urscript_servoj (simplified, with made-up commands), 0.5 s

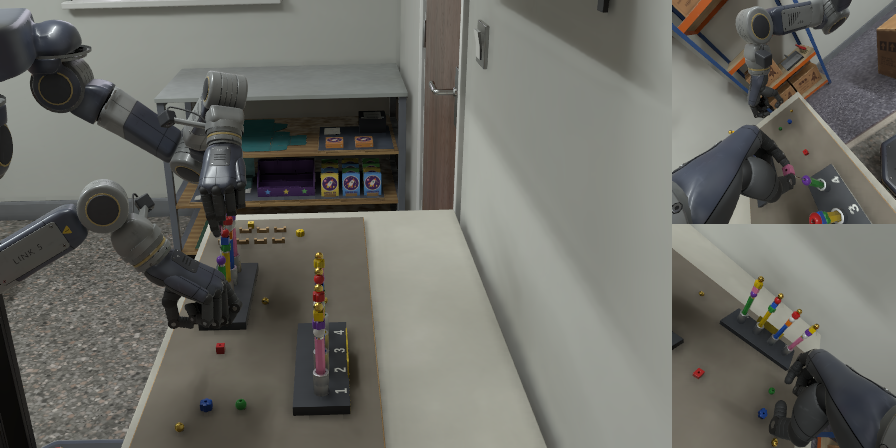R joints -91 -53 99 120 47 -79 19, 423 -318 890, 0 0 -100, 100 1 0, 14, tips 17 26 106, 17 68 108, 7 44 74, -10 40 66, -21 39 59. L joints 4 58 -47 91 67 -93 -24, 416 -86 957, 0 0 -100, 0 100 0, 2, tips 15 -35 125, 16 -60 126, 7 -45 64, -10 -41 58, -22 -41 52. Torso joints 529. Base. Camera 631 -1271 1462, -1 92 -39, 100 0 -3
right: servoj([-1.5833, -0.9223, 1.7266, 2.0986, 0.8238, -1.3841, 0.3379])
right: rq_move(217)
right: set_thumb([0.017, 0.026, 0.106])
right: set_index([0.017, 0.068, 0.108])
right: set_middle([0.007, 0.044, 0.074])
right: set_ring([-0.010, 0.040, 0.066])
right: set_little([-0.021, 0.039, 0.059])
left: servoj([0.0645, 1.0083, -0.8128, 1.5856, 1.1662, -1.6149, -0.4182])
left: rq_move(249)
left: set_thumb([0.015, -0.035, 0.125])
left: set_index([0.016, -0.060, 0.126])
left: set_middle([0.007, -0.045, 0.064])
left: set_ring([-0.010, -0.041, 0.058])
left: set_little([-0.022, -0.041, 0.052])
set_torso([0.529])
set_base([0.000, 0.000, 0.0000])

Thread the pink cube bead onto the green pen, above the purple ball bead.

right: set_thumb([0.017, 0.027, 0.106])
right: set_middle([0.007, 0.044, 0.073])
left: servoj([0.0785, 0.9855, -0.8202, 1.5898, 1.1576, -1.6079, -0.4345])
left: rq_move(255)
left: set_thumb([0.015, -0.043, 0.123])
left: set_index([0.017, -0.052, 0.123])
left: set_middle([0.007, -0.044, 0.065])
left: set_ring([-0.011, -0.041, 0.058])
left: set_little([-0.021, -0.041, 0.052])
set_base([0.000, 0.000, -0.0002])
